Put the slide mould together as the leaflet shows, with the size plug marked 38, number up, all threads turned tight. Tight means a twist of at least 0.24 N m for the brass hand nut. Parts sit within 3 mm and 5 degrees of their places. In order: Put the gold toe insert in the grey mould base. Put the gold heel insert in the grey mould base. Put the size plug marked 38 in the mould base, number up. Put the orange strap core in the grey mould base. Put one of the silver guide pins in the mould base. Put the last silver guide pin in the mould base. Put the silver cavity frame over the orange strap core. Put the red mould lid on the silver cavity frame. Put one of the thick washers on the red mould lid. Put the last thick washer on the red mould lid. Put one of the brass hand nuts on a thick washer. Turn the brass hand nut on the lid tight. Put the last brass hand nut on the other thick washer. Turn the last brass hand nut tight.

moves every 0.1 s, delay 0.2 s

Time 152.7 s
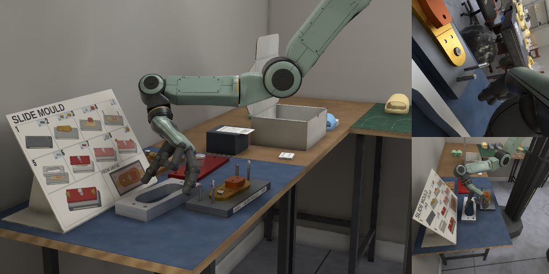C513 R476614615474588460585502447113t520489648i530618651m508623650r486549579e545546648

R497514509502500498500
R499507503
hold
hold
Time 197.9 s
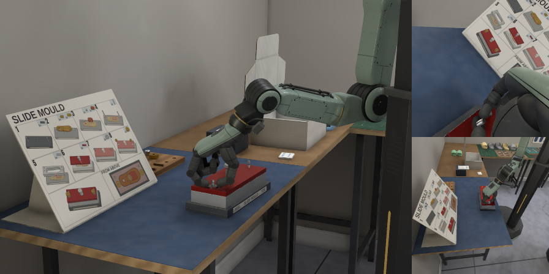C513 R506615611500600500400500506007t523536629i524572630m508554578r486551570e611569654

Rt500499500i500502500
Rt500498500
Rt500497500i499503500
Rt500494500i499508500m500499503r500499503
Rt500494500i499509500m500499507r500499506
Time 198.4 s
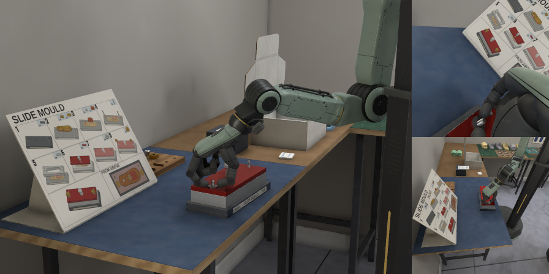C513 R506616611500600500400500506011t522534629i524574630m508554578r486550570e611569654

Rt500497500m500499508r500499507
Ri500504500m500500507r500500506
Rt500501500i500502500r500500504
Rm500500503
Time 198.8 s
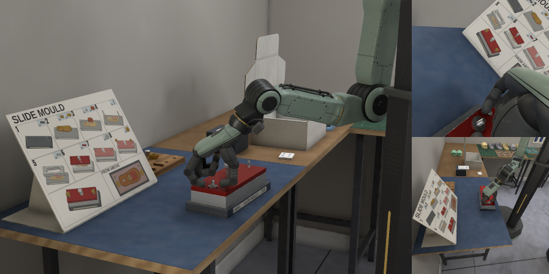C513 R506616611500600500400500506020t522529629i523583630m508552586r486549577e611569654

Ri500499500
Rr500500501
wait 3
R500498500
R499488502500500502500
R496479507499500504500
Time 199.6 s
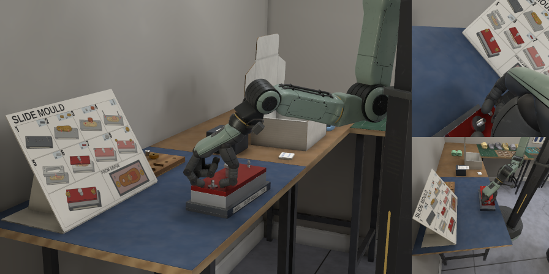C513 R506616611500600500400500506019t522529629i523583630m508552589r486549580e611569654

R490480520497501509500
R484486533496502514500
R482491536496502516500
R482495534496502518500
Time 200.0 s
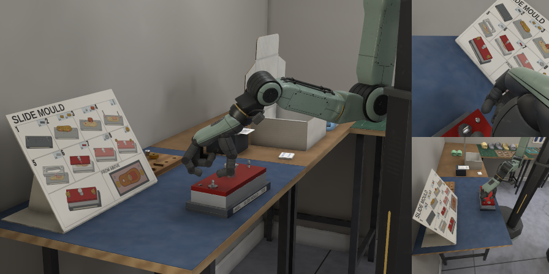C513 R502608617490599497401491507019t522529629i523583630m508552589r486549580e616569657

R484497532497502519500
R485498530498503519500
R484499531499503519500
R483500533500503518500
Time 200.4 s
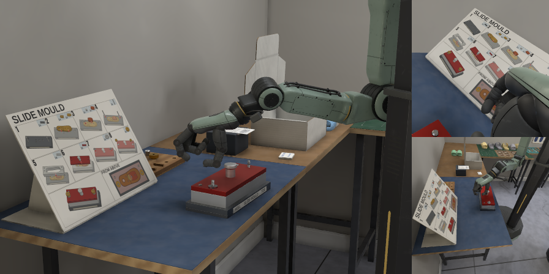C513 R494605630468594492405469510019t522530629i523583630m508552589r486549580e623569660

R480500536501504518500
R477501539501505516500
R474501542502505510500
R472500544504506505500
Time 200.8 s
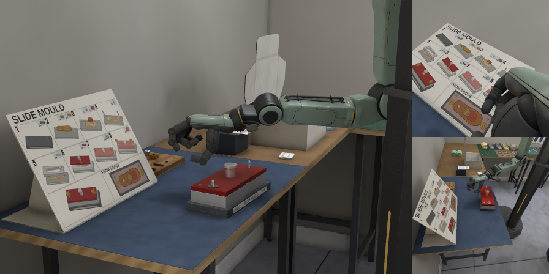C513 R483604646441581494419443515019t522530629i523583630m508552589r486549580e626569660

R471499545504506502500
R472500545503505500500
R474500542502505495500
R476500537502505491500
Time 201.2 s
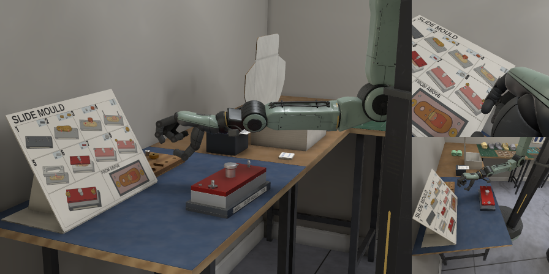C513 R470604665436577502425437519019t522530629i523583630m508552589r486549580e614569660

R476501535501504487500
R476502534500504484500
R476502532499503483500
R478504531498503482500
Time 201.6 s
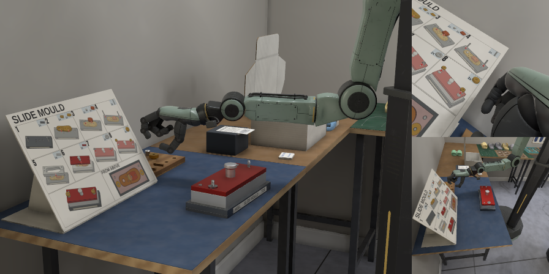C513 R460605682448585507417448523019t522530629i523583630m508552589r486549580e598567663

R479506530497503482500
R479508530497502482500
R480511527497502484500
R484513522498502487500
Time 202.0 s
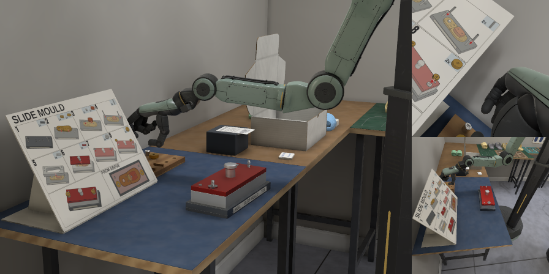C513 R451608695473596505408473527019t522530629i523583630m508552589r486549580e576559670

R487514519498501489500
R488515517498501491500
R491518513499501493500
R494521509499501495500
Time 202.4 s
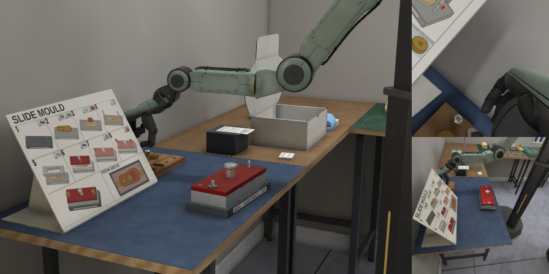C513 R444615705493600501405493530019t522530629i523583630m508552589r486549580e559547677

R497513504
R499504501500500500500
hold
hold
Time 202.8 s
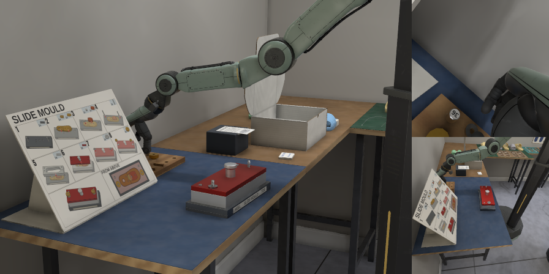C513 R442622708500600499405500531019t522530629i523583630m508552589r486549580e552540680

R502505500
R502511501
R502513501
R500510501
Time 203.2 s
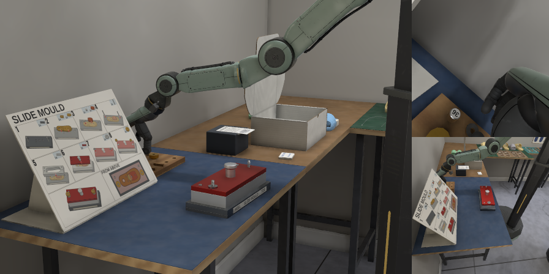C513 R443623708500600500405500531019t522530629i523583630m508552589r486549580e552540680

R501506500
hold
hold
hold
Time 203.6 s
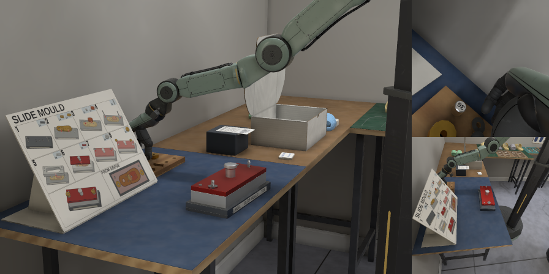C513 R443627708500600500405500531019t522530629i523583630m508552589r486549580e551539680

R500500500t500501500i500499500
R499500500t500505500i500496501
R499500501
Ri500495500
Rt500502500i501495500
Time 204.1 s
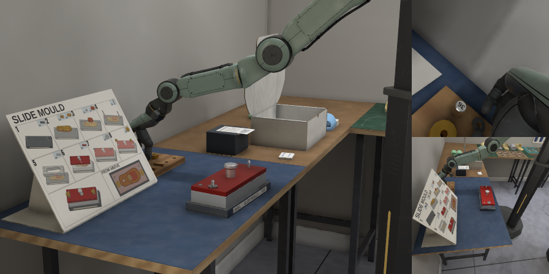C513 R443627708499600500405500531015t522532629i523581631m508552589r486549580e550538681

Ri501495500
Rt500502500i501495500
Rt500503500i501495500
Rt500503500i500495500
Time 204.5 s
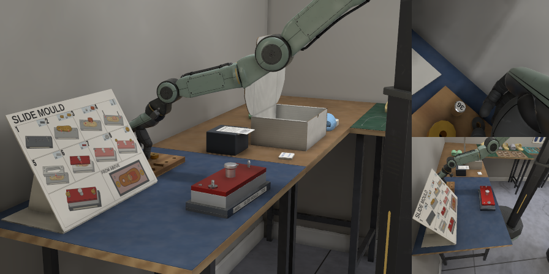C513 R443627708499600500405500531009t522535629i524575631m508552589r486549580e550538681

Rt500499500i500499500
Rt500501498i500498498m500500499r500500499
Rt500503498i500497498m500500496r500500496
hold
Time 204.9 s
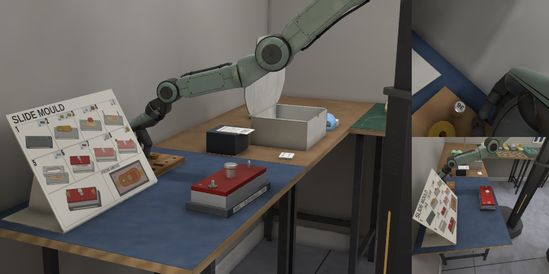C513 R443627708499600500405499531007t522536629i524572631m508552589r486549580e550538681

Rt500504499i501496499m500500496r500500496
Ri501496498m500500496r500500497
Rm500500496r500500497
Rm500500496r500501497
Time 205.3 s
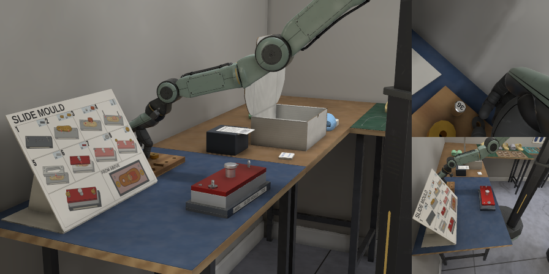C513 R443627708499600500405500531006t522536629i524572631m508552585r486549575e550538681

hold
Rm500501497r500501497
hold
hold
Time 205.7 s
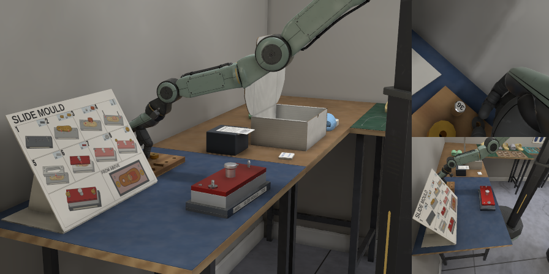C513 R443627708499600500405500531007t522536629i524572631m508552580r486550572e550538681

hold
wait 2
R500498500
R502491498
R506483496
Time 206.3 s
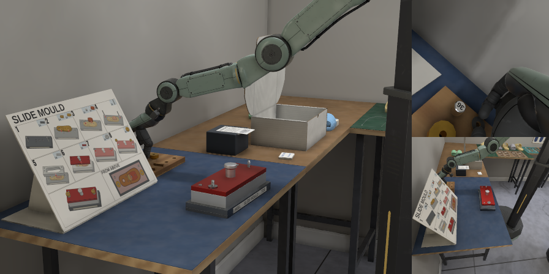C513 R443627708499600500405500531007t522536629i524572631m508553578r486550570e550538681

R515486491500499500500
R522491487
R525495484500498499500
R528495482500498499500
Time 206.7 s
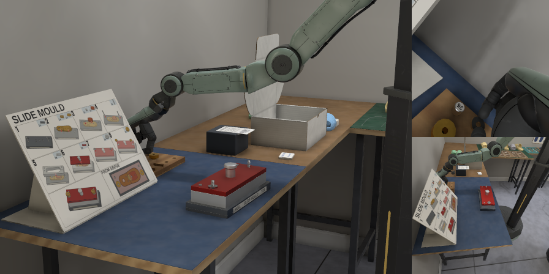C513 R449621705499600500405499530007t522536629i524572631m508553578r486550570e561548677

R533495479500497499500
R538495476500497499500
R541494475500496499500
R543493474499496499500
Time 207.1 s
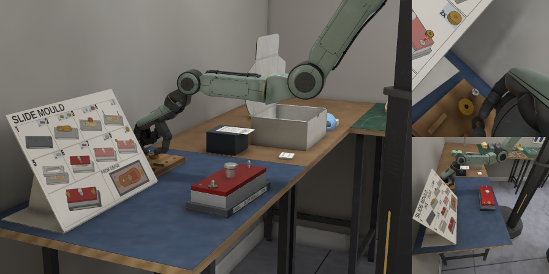C513 R461618698499600501404499527007t522536629i524572631m508553578r486550570e572556673

R543493473499496499500
R543494473500495499500
R542494473500495499500
R542494473499495499500
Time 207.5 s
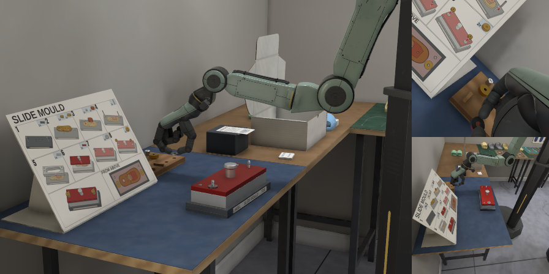C513 R482615685499600501402499520007t522536629i524572631m508553578r486550570e597566665

R543494473499495499500
R543494473499496499500
R543493473499496499500
R542493473499496499500
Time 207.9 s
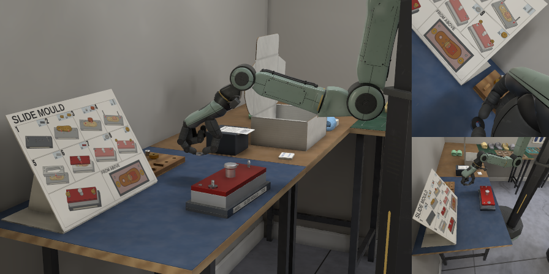C513 R498612675499600501401499514007t522536629i524572631m508553578r486550570e611569661

R543494473500496499500
R542494474500496499500
R541494475499497499500
R534497479499498499500
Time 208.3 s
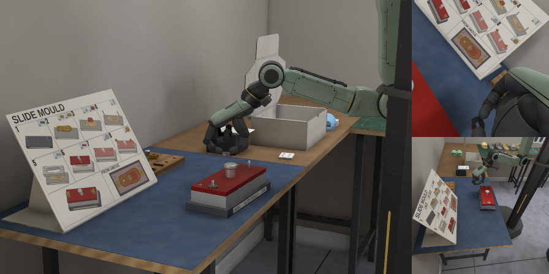C513 R517609664499600501400499509007t522536629i524572631m508553578r486550570e630569659

R523504485499498499500
R512507492
hold
hold
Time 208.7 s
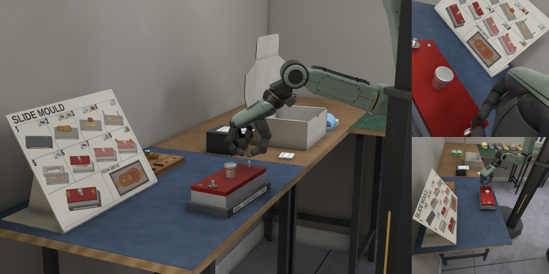C513 R530608656499600501400499506007t522536629i524572631m508553578r486550570e645567660

hold
hold
R501504501
R501507501
